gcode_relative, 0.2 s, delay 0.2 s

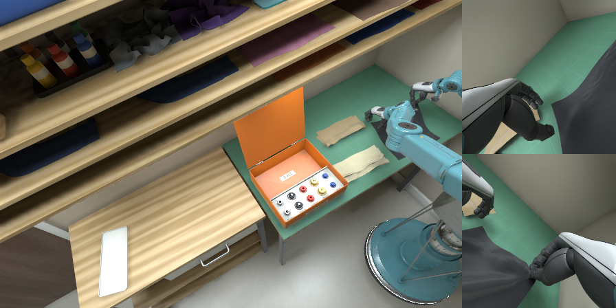R 576 -202 103, 0 0 -100, 100 8 0, 0, tips 14 36 124, 22 45 124, 6 47 125. L 584 -5 43, -1 0 -100, -100 -8 1, 47, tips 15 -16 125, 21 -78 125, 4 -78 125. Base. Camera 3 845 1178, 56 -8 -83, -38 -91 -16

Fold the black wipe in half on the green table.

T2 G91 G1 X2.9 Y-3.9 Z0.0 A0.0 B-0.1 C-2.9 S35.7
T2 M100 (thumb) 0.0 -3.1 0.0
T2 M100 (index) 0.0 2.5 0.0
T2 M100 (middle) 0.0 2.5 0.0
